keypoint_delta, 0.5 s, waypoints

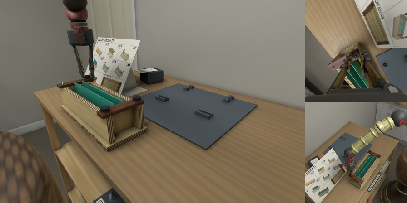R -288 185 741, 0 100 0, 96 0 27, 24. Base. Camera 325, -1 40 92, 100 1 0

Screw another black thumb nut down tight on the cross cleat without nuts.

R500500500490500498510500503 B500500500
